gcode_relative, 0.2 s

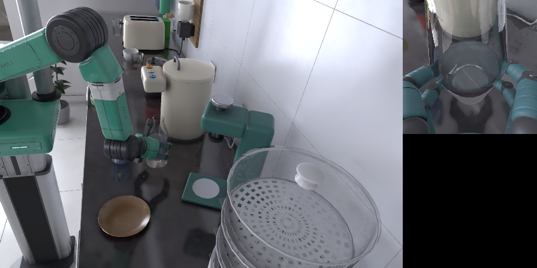R 94 503 960, -66 50 -57, 61 80 0, 69, tips 18 -43 146, 18 42 146, -18 42 146, -18 -43 146. Camera 901 359 1622, -76 29 -58, 27 96 12

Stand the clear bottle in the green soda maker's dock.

G91 G1 X0.1 Y1.1 Z10.6 A-0.3 B-0.5 C-0.2 S54.7
